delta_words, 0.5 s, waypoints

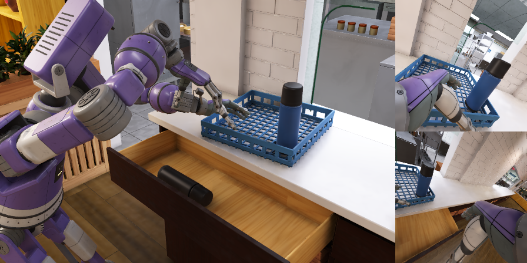R -9 454 993, 0 100 0, 98 0 -17, 96, tips 15 -12 123, 21 106 124, 4 106 125, -13 107 122. L 144 633 1252, 76 50 -42, -51 6 -86, 96, tips 15 9 124, 21 -102 125, 4 -102 125, -12 -103 122. Camera 991, -1 48 88, 100 2 0

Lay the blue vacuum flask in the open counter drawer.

R right 0 L right 102 up 8 away 29 tipnear 13 ccw 4 tipright 18 close 1t500500500i500500500m500500500r500501500
